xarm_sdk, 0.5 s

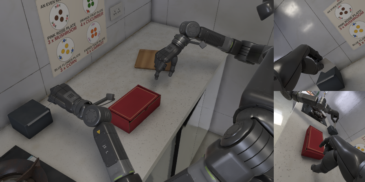R 453 -155 131, 7 20 -98, 30 93 21, 44, tips 15 6 124, 15 88 125, 6 44 75, -10 40 66, -21 40 59. L 675 237 165, 78 -1 -62, -62 1 -78, 0, tips 15 -40 124, 24 -52 125, 7 -50 125, -10 -41 58, -22 -41 52. Base. Camera 14 676 777, 45 -65 -62, -82 -57 0
right.set_servo_cartesian([453.0, -155.1, 131.1, 168.1, 0.1, 161.9])
right.set_gripper_position(394)
right.move_thumb(15.3, 6.2, 124.4)
right.move_index(15.3, 87.5, 125.4)
right.move_middle(5.9, 43.9, 74.6)
right.move_ring(-10.4, 40.0, 66.2)
right.move_little(-21.3, 39.5, 59.4)
left.set_servo_cartesian([675.4, 237.1, 164.7, -128.3, 0.0, -90.6])
left.set_gripper_position(0)
left.move_thumb(15.5, -39.7, 124.2)
left.move_index(23.6, -51.6, 124.6)
left.move_middle(6.6, -50.4, 125.4)
left.move_ring(-10.0, -40.9, 57.7)
left.move_little(-21.6, -40.7, 52.3)
base.move(0.0, 0.0, 0.0)

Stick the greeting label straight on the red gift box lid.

right.set_servo_cartesian([453.2, -155.5, 131.1, 168.1, 0.2, 161.9])
right.set_gripper_position(392)
right.move_thumb(15.7, 7.1, 124.4)
right.move_index(15.3, 87.4, 125.4)
right.move_middle(6.5, 43.7, 75.2)
right.move_ring(-10.5, 40.1, 66.4)
right.move_little(-20.6, 39.5, 58.4)
left.set_servo_cartesian([606.1, 135.4, 162.8, -128.3, 0.0, -91.6])
left.set_gripper_position(2)
left.move_thumb(16.3, -48.7, 120.9)
left.move_index(22.4, -47.6, 123.0)
left.move_middle(6.0, -45.7, 122.9)
left.move_ring(-10.1, -42.9, 56.0)
left.move_little(-21.5, -41.3, 51.4)
base.move(0.0, 0.1, 0.0)
